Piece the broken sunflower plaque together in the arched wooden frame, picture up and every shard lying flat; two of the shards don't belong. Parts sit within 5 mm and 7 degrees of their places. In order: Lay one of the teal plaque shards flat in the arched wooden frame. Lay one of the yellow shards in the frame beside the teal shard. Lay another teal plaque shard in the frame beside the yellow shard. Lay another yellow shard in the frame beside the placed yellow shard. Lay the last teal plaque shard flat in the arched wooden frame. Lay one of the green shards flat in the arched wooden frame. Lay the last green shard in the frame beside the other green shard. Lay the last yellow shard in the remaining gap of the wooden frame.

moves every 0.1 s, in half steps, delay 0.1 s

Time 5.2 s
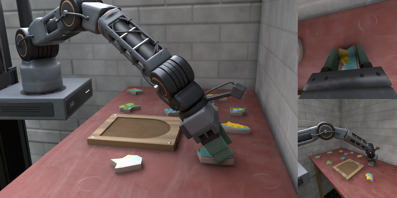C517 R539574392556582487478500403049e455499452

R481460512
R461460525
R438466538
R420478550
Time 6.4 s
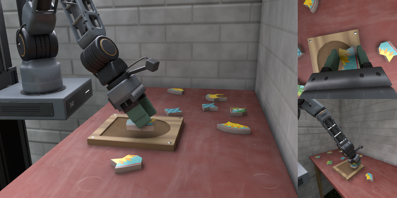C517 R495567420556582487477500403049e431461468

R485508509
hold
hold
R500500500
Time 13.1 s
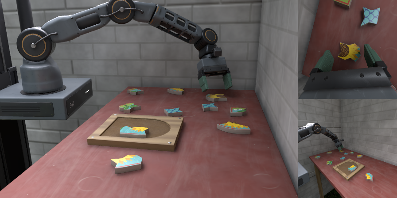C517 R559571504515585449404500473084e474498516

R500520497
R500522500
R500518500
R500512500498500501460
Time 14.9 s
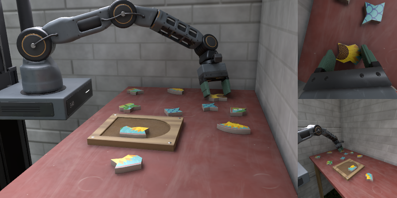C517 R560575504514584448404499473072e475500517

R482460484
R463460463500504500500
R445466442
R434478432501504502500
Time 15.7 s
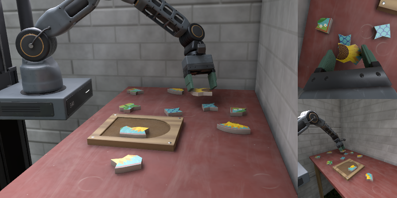C517 R539565482512585448403500477072e462474505

R427498425500506500500
R428500427
R429500429498504501500
R428498427498506501500
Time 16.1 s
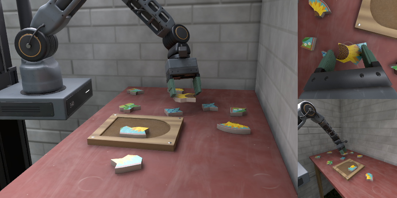C517 R523565466511585448402500480072e453466497

R429498426500506500500
R428498424
R428500427500504500500
R430502430500506500500
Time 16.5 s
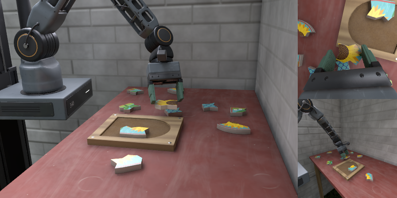C517 R507565449509585448401500483072e445460490

R436504434
R447506445498504501500
R457508458
R476508476500502500500
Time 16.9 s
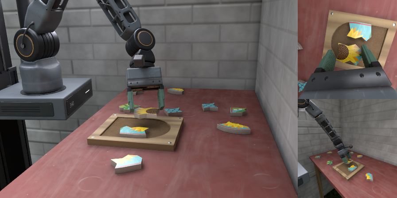C517 R494566436507585447401500487072e441459485

R487506487
hold
hold
hold
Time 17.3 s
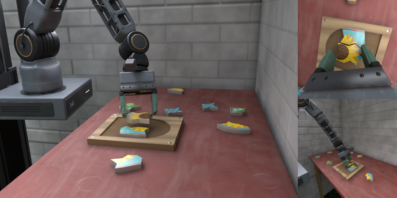C517 R491567433507585447401500487072e440459484

R500504500
R498510501
R498514501
R500514500
R499514498
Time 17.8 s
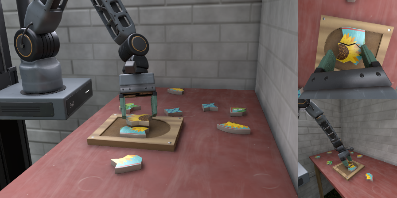C517 R491570433507585447401500487072e442460483

R499512498
R499510498
R502508499
R502506499
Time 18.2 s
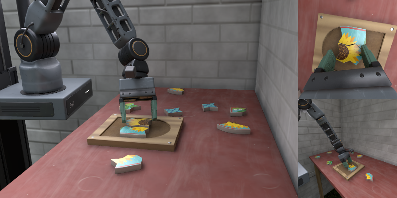C517 R491572433507585447401500487072e443461482

R500504500
hold
hold
R500502500500500500510
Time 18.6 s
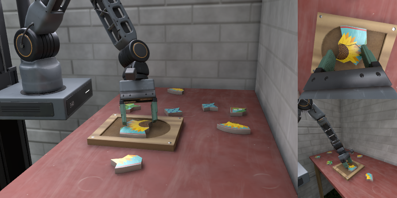C517 R491573433507585447401500487072e444462482

R500502500500500500506
hold
hold
hold
hold
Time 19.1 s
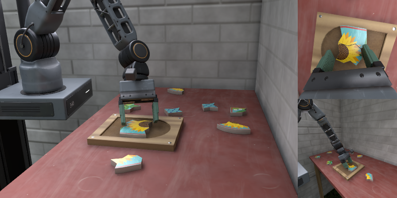C517 R491573433507585447401500487078e444462482

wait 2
R500492500
R499482498
R497474490500502500500
R496470475500506500505
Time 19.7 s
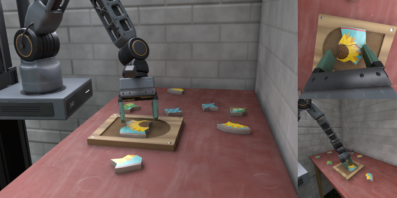C517 R491570432507585447401500488078e442460482

R493472449500514500500
R489478425500520500500
R487490411500524500500
R486498407500526500500
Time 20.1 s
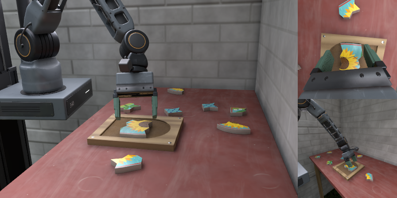C517 R489565417499585447400500502083e441462477

R486502407500524500500
R484504408500524500500
R486508410498524501500
R488512416498524501500
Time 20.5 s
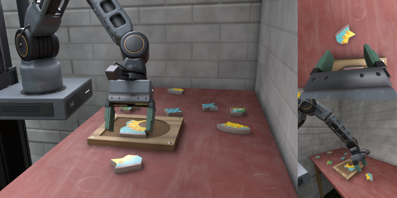C517 R486566397489585448402500520083e443469466

R489516427500520500500
R491518446500514500500
R495514468497508500500
R499510486497504500500
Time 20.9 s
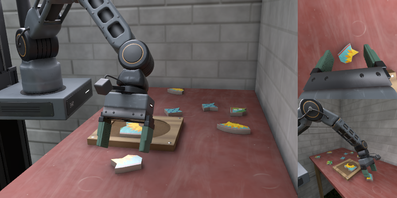C517 R484570384483585450405500532083e445477459

R501504494
R499500498500500500500
R500500500
hold
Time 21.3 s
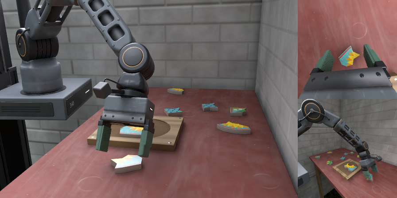C517 R484570384483585450405500532083e445478458

hold
R501506502
R501512502
R501518502501500502500
R500520500
R500516500
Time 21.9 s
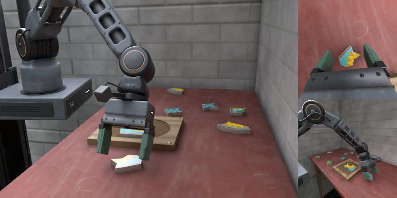C517 R484574384482585450405499532083e446480457

R500510500500500500460
R498504501500500500460
R498500501500500500460
hold
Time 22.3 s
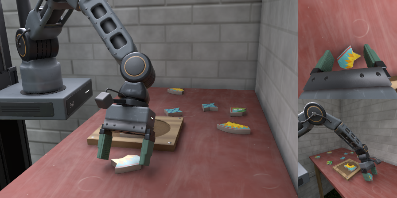C517 R484575384482585450405499532081e446481457

R500500500500500500460
R500500500500500500490
R500500500500500500490
R500500500500500500490
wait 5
R500492500499500498500
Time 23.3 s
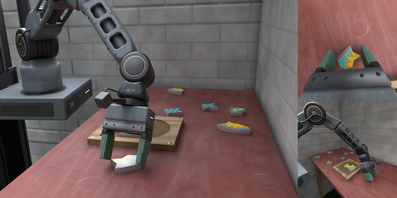C517 R484575384482585450405499532070e446480457

R500482500
R501470504496496498500
R502462509496490498500
R505460514494480499500
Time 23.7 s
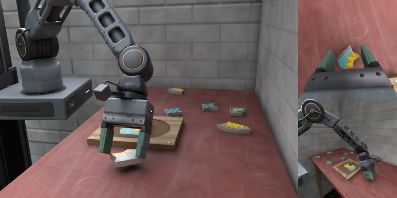C517 R484569385485584448404501529070e444476459

R508466519494472502500
R510480525495466504500
R509492528496464505500
R509498528498464507500
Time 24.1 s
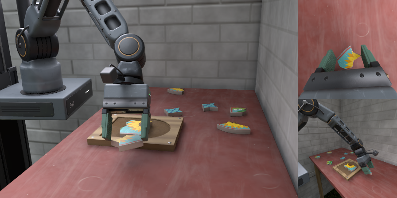C517 R486565390497582442400499504070e441469464

R509498528499462506500
R511500530498462504500
R511500530498462504500
R511500530500462503500
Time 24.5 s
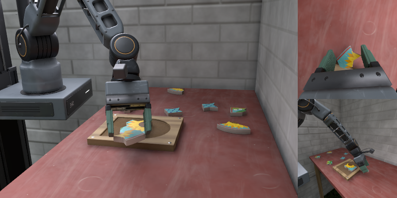C517 R488565397511581442403495476070e439465468

R509498531500462503500
R509498531500462503500
R509500531500464503500
R509500531500464503500
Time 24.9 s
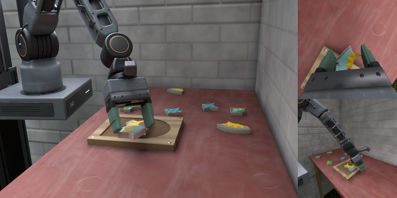C517 R490564404525581447414493449070e436462470

R507500532500462503500
R507500532501462502500
R509502534501462502500
R509500534501464502500
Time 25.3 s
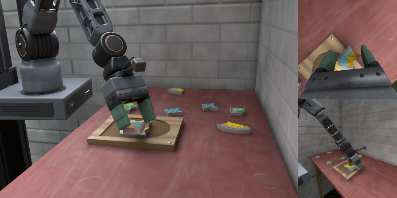C517 R492564411538582457433492426070e433460472

R507500535501464502500
R506500533501462502500
R506502533501462502500
R507500535501462502500
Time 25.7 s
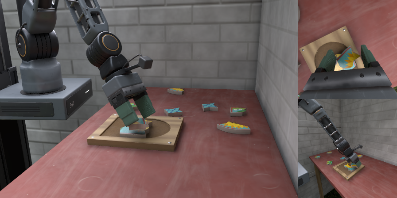C517 R493564418547583469457492410070e431459473

R507500535503462500500
R506500533503462500500
R506500533501464502500
R504500535501464502500
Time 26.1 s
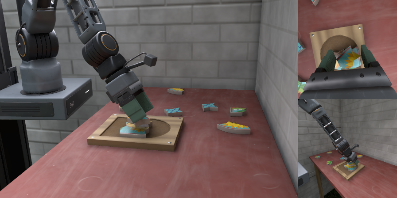C517 R495564426553583485484493402070e431458473

R504500535503462500500
R504500535503462500500
R504500535501462502500
R504500535501462502500
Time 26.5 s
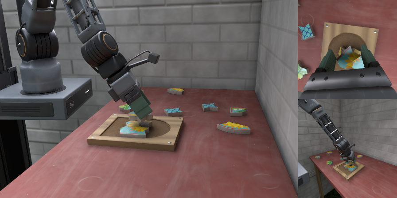C517 R496564434555584502514494401070e431458473

R505500532504462502500
R503500530504462502500
R503500530501464502500
R502500532501464502500
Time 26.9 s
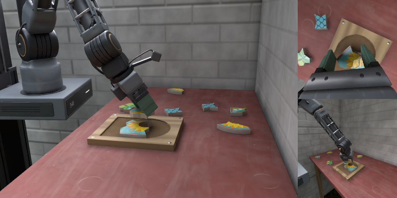C517 R496564441550584519541496409070e432459472

R502504529502464503500
R501508524504472505500
R502510519502478503500
R500508510503486500500
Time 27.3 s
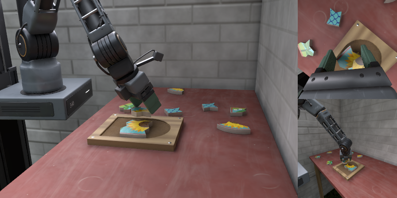C517 R497566447542585531561499421070e435461471

R501506504503494500500
hold
hold
hold
R500504503
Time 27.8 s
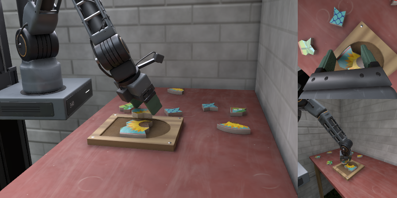C517 R497567447541585533563500422070e435462470

R501508504
R501510502
R500512500
R499514498
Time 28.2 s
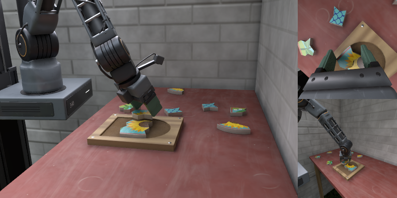C517 R497569448541585533563500422070e436463470

R499512498
R500508497
hold
R500502500
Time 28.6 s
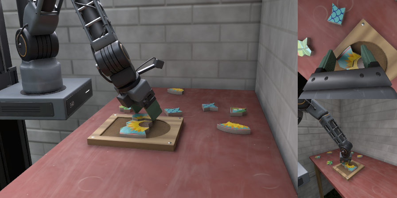C517 R497571447542585533563500422070e437464469

hold
hold
hold
R500500500500498500510
R500500500500498500507
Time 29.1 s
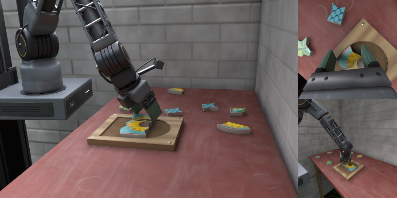C517 R497571447541585534563500422070e437464469

hold
hold
hold
hold
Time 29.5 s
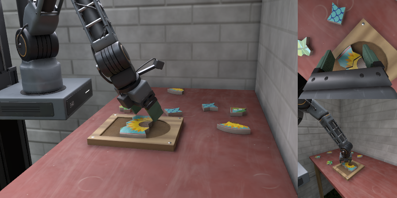C517 R497571447541585534563500423077e437464469

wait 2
R500494500
R500486503499502498500
R503478510498506497500
R509474521496510495496
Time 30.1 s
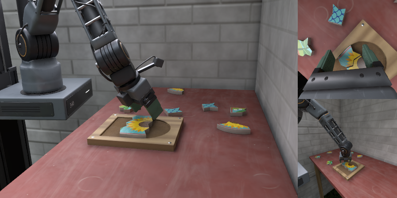C517 R497568448543584532562498421077e436462471

R522478544496518495500
R532482564498528497500
R537492580500534500500
R539498589501534502500
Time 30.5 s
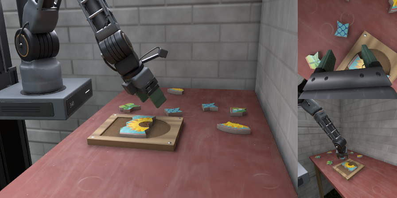C517 R503565461550584521545496411073e435457481

R541502592498534501500
R543502594498534501500
R541502592500534500500
R541502592500534500500
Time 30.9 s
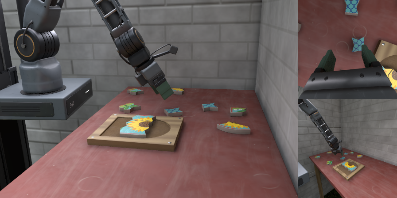C517 R512565482553585507520495402073e438455493

R543502594500534500500
R543500594500534500500
R540500590501536502500
R538500587503536500500
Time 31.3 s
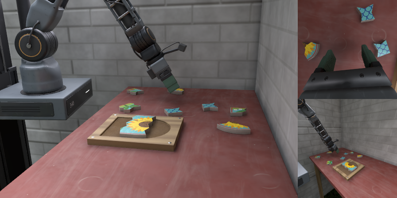C517 R521566502552585492493495400073e442457505

R537502583504536499500
R536502579504536499500
R531506572506534501500
R528510565507532502500
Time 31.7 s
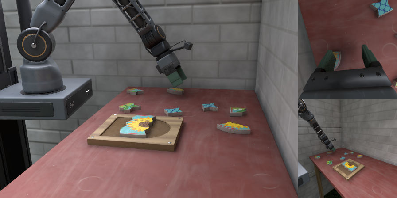C517 R529567520548586481466498406073e448462515

R522514551505526504500
R515518539504520502500
R510514523503512500500
R506510511501506502500
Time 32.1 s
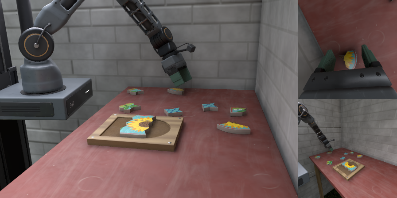C517 R532570529543587476452500412073e453468521

hold
hold
hold
R500506500
R502514499
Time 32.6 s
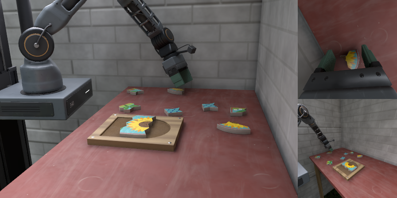C517 R533571529542588476451500413073e454468522

R502518499
R500520500
R500516500
R500510500500502500460
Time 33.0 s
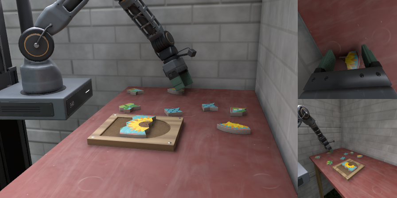C517 R533575529542588476451500413073e456470522

R499504498500500500460
R499502498500500500460
hold
hold
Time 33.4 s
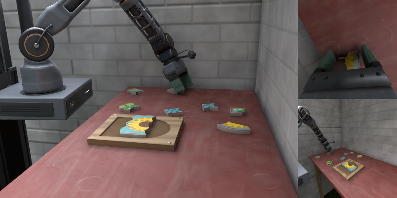C517 R533576529542588476450500413070e456471522

R500500500500500500460
R500500500500500500490
R500500500500500500490
R500500500500500500490
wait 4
R500490500500500497500
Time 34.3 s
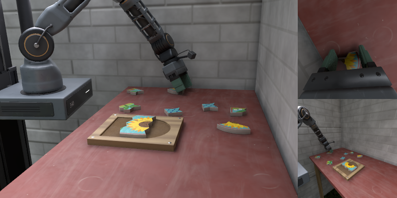C517 R533576529542588476450500413060e456471522

R499480498
R497468490501496494500
R496462478501490494500
R488462456498480494500
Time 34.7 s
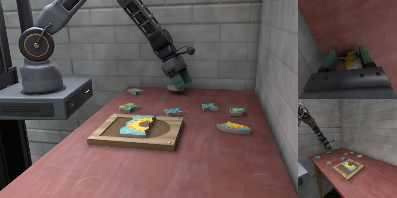C517 R532570526546586478454502411060e452466520

R483466432498470494500
R478478416496464495500
R477492409495462496500
R475498403496462498500
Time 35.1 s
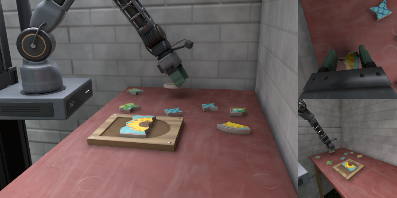C517 R528565509554584489478501402060e446459509

R473498400499464498500
R471498398500464500500
R473502397500464500500
R473502397500466500500
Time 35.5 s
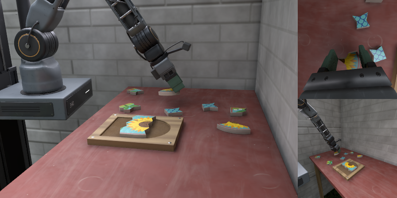C517 R522565487555583504506501400060e442457496

R470500397499464498500
R470498399499464498500
R471500401500462500500
R472502405498462501500
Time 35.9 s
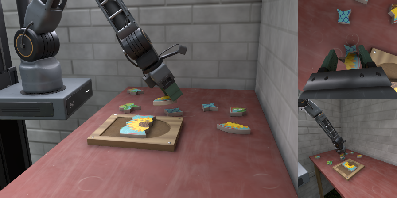C517 R516564465553583520534501406060e440460482

R473500410497462502500
R474500414494462502500
R476500420494464502500
R477502424494464505500
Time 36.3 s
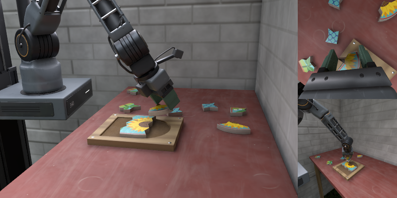C517 R510564445544584531560499420060e440465470

R479506430495466506500
R483510442495472506500
R487510457495478506500
R493508475498488504500
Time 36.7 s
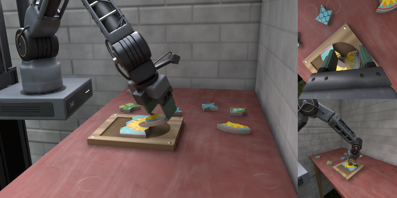C517 R506566432532587537576500435060e442472462

R497506490498494501500
R500504497
hold
R500500500
hold
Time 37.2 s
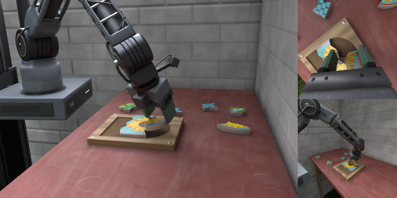C517 R505567431531588537578500437060e443473461

R500500500
R502502499
R503506498
R502510499
R501514502
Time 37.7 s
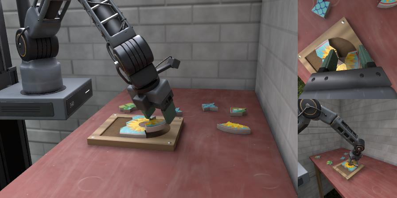C517 R506569431531588537578500437060e443474461

R498514501
R498514501
hold
hold
